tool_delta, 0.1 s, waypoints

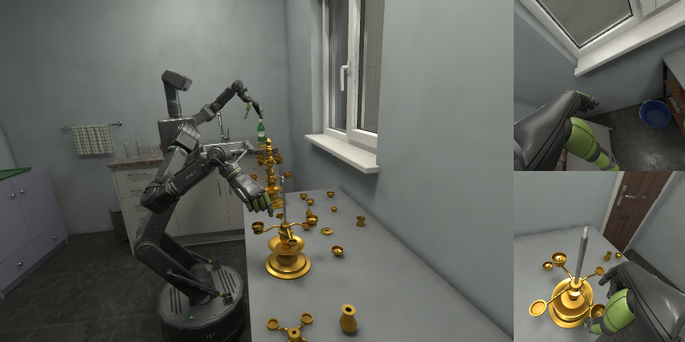R -9 351 749, 26 94 21, 60 2 -80, 42, tips 15 8 125, 15 85 126, 6 44 74, -10 40 66, -21 39 60. L -31 125 1704, -8 99 -7, -92 -10 -38, 96, tips 15 12 123, 21 -106 124, 4 -106 125, -13 -107 122, -28 -104 102. Base. Camera 572, -2 28 96, 100 8 0

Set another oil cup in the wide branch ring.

R495505502501500500501t500499500i500500500m500500500r500500500l500500500 L506501498500499500500 B492464490
